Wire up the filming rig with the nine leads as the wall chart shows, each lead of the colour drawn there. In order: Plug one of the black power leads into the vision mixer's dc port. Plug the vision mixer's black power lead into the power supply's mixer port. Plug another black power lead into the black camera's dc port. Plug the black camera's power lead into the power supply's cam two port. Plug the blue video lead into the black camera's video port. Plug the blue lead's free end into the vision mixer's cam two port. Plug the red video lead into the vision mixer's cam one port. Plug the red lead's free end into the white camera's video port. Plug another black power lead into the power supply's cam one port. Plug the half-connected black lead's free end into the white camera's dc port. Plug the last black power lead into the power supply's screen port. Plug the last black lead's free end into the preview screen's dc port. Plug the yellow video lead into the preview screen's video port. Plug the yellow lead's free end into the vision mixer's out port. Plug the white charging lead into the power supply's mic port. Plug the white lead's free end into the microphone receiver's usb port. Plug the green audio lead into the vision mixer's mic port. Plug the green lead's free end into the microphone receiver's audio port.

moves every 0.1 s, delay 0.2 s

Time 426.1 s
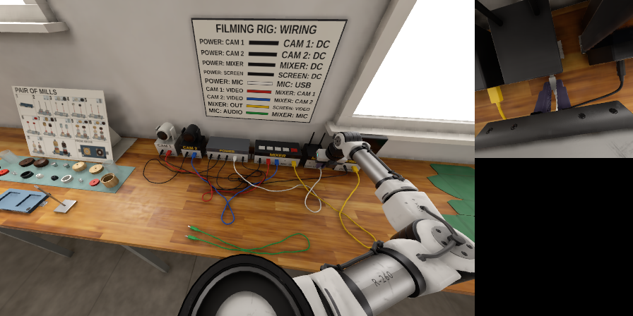C544 R600643380503594534599501487012e588580271

R501500510
hold
hold
R501501510
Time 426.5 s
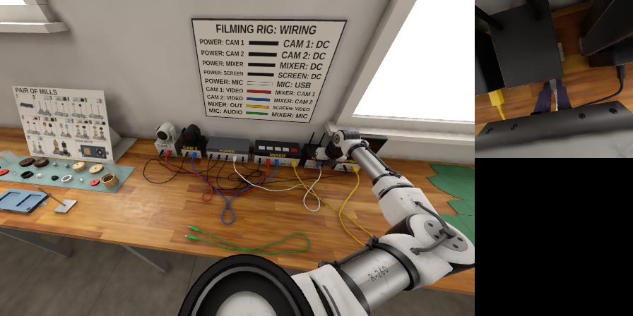C544 R600643382503595532599501487012e587580274

R501501512
hold
hold
R501501509e500499499
R501501505e502498496
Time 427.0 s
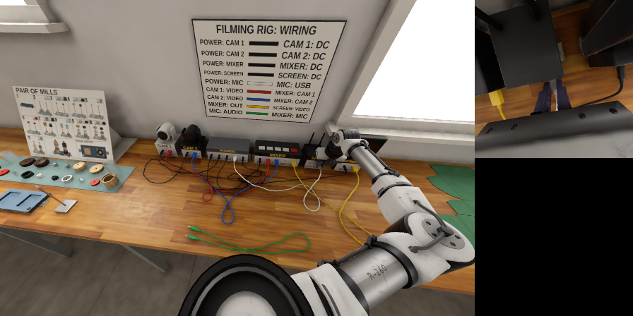C544 R600643382503595531599501487012e587580275

R500501502
R500501500
R500501499
hold
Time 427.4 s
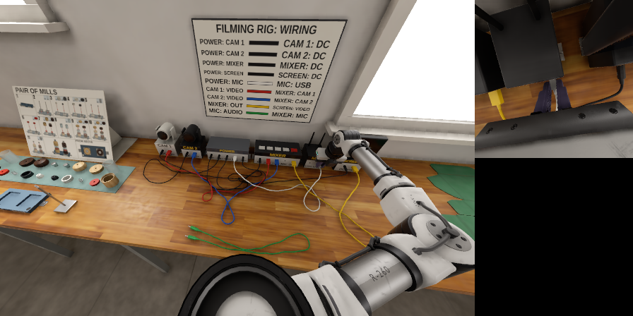C544 R600642381504594533599501487012e588579273

hold
R499500500499500500512
hold
hold
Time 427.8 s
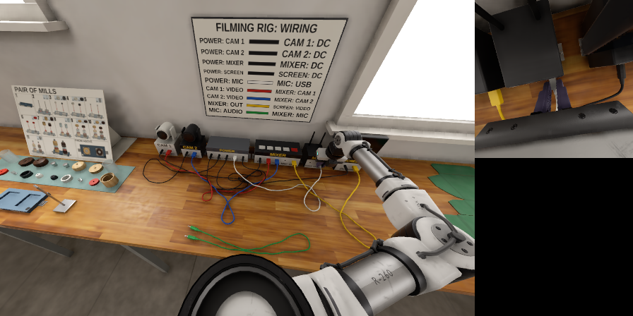C544 R600642381504594535599501487012e588579272

R500500499
hold
hold
hold
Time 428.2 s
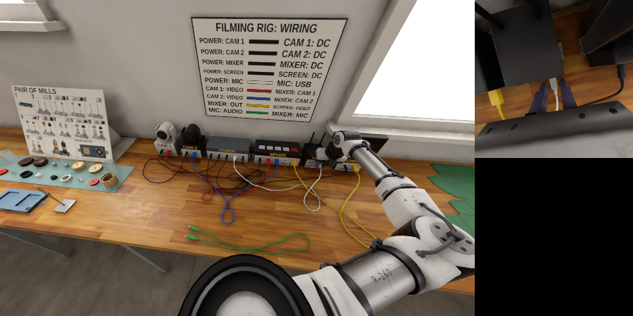C544 R600642381504594534599501487024e588579272

R499488497
R498476493500499500500
R492466491500497500500
R483467489500495500500e503483487
R467478486500489500500e503485484
